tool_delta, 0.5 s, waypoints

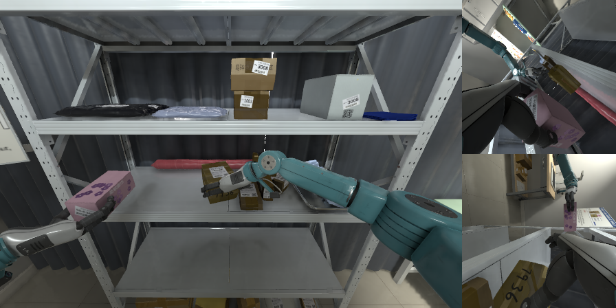R -17 336 482, -21 74 64, -95 0 -31, 96, tips 16 -35 107, 21 129 108, 4 129 109. L -364 272 333, 1 -9 100, -100 0 1, 69, tips 15 -6 125, 22 -89 126, 4 -90 125. Base. Head 0 22. Camera 426, 0 37 93, 100 0 0

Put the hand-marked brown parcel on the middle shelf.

R499499503500501500500t500500500i500499500 L501500504500500500485t502470497i498520499m501509499 B531500500
